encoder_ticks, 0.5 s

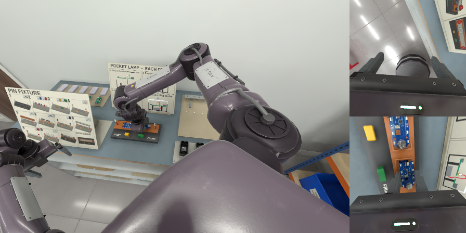R joints 86 41 -112 94 -72 -22 110, 508 -269 60, 18 -26 -95, 53 -79 32, 29. L joints 39 -8 1 63 -30 -104 33, 621 128 106, 0 0 -100, 0 -100 0, 110. Torso joints 777. Base. Head -49 52. Camera 106 -58 681, 40 -47 -79, -76 -65 0
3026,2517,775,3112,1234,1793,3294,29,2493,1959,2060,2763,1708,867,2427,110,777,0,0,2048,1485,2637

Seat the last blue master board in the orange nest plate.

3021,2509,777,3103,1237,1796,3287,0,2495,1959,2060,2761,1709,868,2426,110,776,0,0,2048,1485,2637
